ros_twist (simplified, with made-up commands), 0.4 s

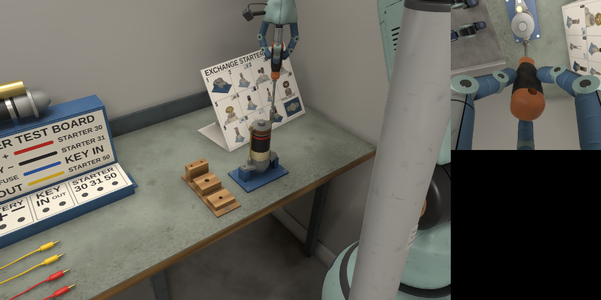R 497 -118 396, 0 0 -100, 73 -68 0, 27, tips 0 -20 146, 20 11 147, -19 10 146. Base. Camera -173 501 744, 67 -45 -59, -56 -83 -1

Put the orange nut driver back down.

twist: {linear: {x: -0.010, y: 0.045, z: 0.087}, angular: {x: -0.05, y: 0.01, z: 0.12}}
gripper: {position: 0.012}
thumb: {thumb_x: 0.000, thumb_y: 0.005, thumb_z: -0.003}
index: {index_x: -0.011, index_y: -0.006, index_z: -0.009}
middle: {middle_x: 0.012, middle_y: -0.004, middle_z: -0.009}
cmd_vel: {linear: {x: 0.000, y: 0.000}, angular: {z: 0.000}}
